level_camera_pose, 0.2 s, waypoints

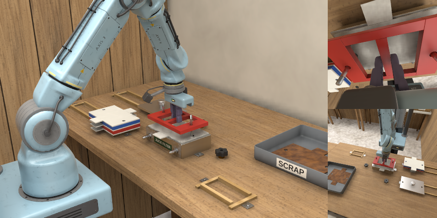R 10 540 1377, 1 100 1, 57 0 -82, 15. Base. Camera 634, -2 35 94, 100 5 0
R503635594501600501557500418015 B500500500

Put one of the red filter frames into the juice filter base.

R502641594501600501557500418000
